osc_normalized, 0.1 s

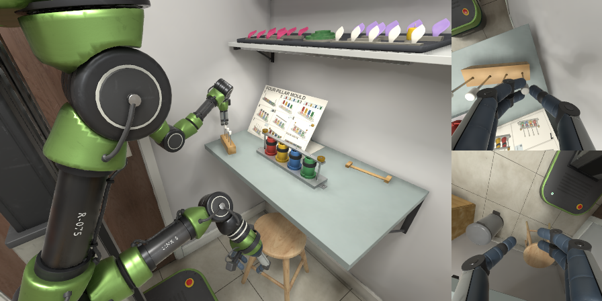R 272 -271 860, 10 -3 -99, -47 88 -8, 34, tips 0 -26 146, 12 25 146, -12 25 147. L 617 403 991, 5 13 -99, 42 90 14, 5, tips 0 12 146, 12 -10 147, -12 -10 147. Base. Camera 51 -568 1484, 43 74 -52, 84 -54 -8

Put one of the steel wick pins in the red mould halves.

[0.000, 0.000, 0.000, 0.000, 0.000, 0.000, 0.46, 0.000, 0.000, 0.000, 0.000, 0.000, 0.000, 0.000, 0.000, 0.000, 0.000, 0.001, 0.014, 0.000, 0.000, 0.000, 1.00, 0.000, 0.000, 0.000, 0.000, 0.000, 0.000, 0.000, 0.000, 0.000, 0.000, 0.000, 0.000]
